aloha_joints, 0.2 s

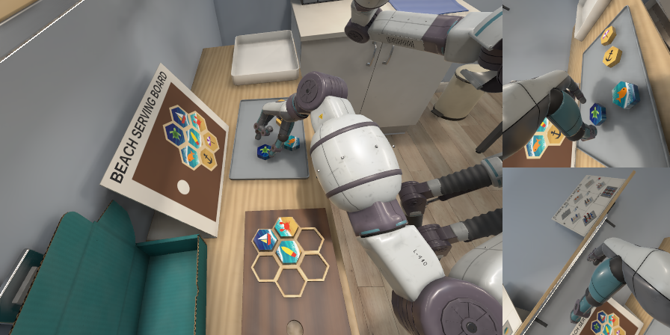R joints 105 56 -22 133 -144 77 -47, 679 -237 489, 74 67 3, 66 -74 11, 119, tips 21 -14 152, 30 130 154, 6 130 155. L joints 111 30 -65 109 51 -77 2, 793 -28 55, 43 23 -88, -48 88 -1, 39, tips 21 -17 153, 21 -99 154, 9 -54 92. Torso joints 292. Camera 771 471 571, 10 -61 -78, -99 -2 -11
[1.943, 0.527, -1.136, 1.904, 0.896, -1.345, 0.032, 0.33, 0.021, -0.017, 0.153, 0.021, -0.099, 0.154, 0.009, -0.054, 0.092, 1.832, 0.979, -0.385, 2.320, -2.511, 1.350, -0.828, 1.00, 0.021, -0.014, 0.152, 0.030, 0.130, 0.154, 0.006, 0.130, 0.155, 0.292]

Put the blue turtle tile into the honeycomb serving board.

[1.931, 0.528, -1.141, 1.903, 0.888, -1.338, 0.032, 0.33, 0.021, -0.017, 0.153, 0.021, -0.099, 0.154, 0.009, -0.054, 0.092, 1.832, 0.979, -0.385, 2.320, -2.511, 1.351, -0.828, 1.00, 0.021, -0.014, 0.152, 0.030, 0.130, 0.154, 0.006, 0.130, 0.155, 0.292]
